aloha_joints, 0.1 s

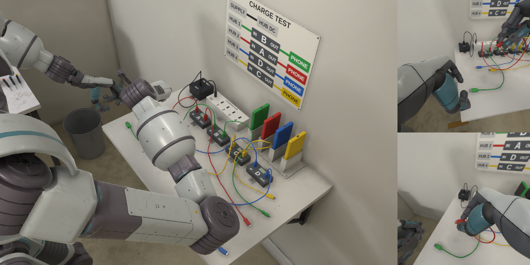R joints 60 20 -73 118 20 -76 95, 537 218 979, -4 52 -85, 100 3 -3, 1, tips 26 42 154, 25 72 155, 9 54 82. L joints 60 92 -92 123 9 -12 106, 446 377 879, 5 -50 -87, -99 -10 0, 13, tips 24 -34 133, 26 -82 135, 9 -54 93. Torso joints 543. Base. Camera 73 -696 1882, 41 55 -73, 80 -60 0
[1.041, 1.608, -1.608, 2.153, 0.153, -0.208, 1.847, 0.11, 0.024, -0.034, 0.133, 0.026, -0.082, 0.135, 0.009, -0.054, 0.093, 1.050, 0.350, -1.273, 2.061, 0.344, -1.325, 1.657, 0.01, 0.026, 0.042, 0.154, 0.025, 0.072, 0.155, 0.009, 0.054, 0.082, 0.543, 0.000, 0.000, 0.000]

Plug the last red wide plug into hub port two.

[1.041, 1.608, -1.609, 2.153, 0.149, -0.208, 1.851, 0.11, 0.024, -0.034, 0.133, 0.026, -0.082, 0.135, 0.009, -0.054, 0.092, 1.161, 0.319, -1.280, 1.942, 0.455, -1.398, 1.533, 0.00, 0.029, 0.061, 0.147, 0.028, 0.051, 0.148, 0.009, 0.054, 0.082, 0.543, 0.000, 0.000, 0.000]
